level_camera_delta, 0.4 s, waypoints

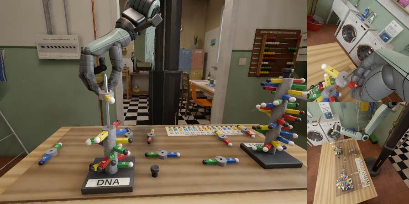R -137 76 415, -4 100 -2, -89 -5 -46, 10, tips 19 41 149, 31 70 150, 9 70 150, -14 52 68. Base. Camera 342, 0 26 96, 100 -1 0

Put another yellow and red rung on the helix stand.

R503574502500508501490t500503499i500498499m500498499r500498504 B500500500
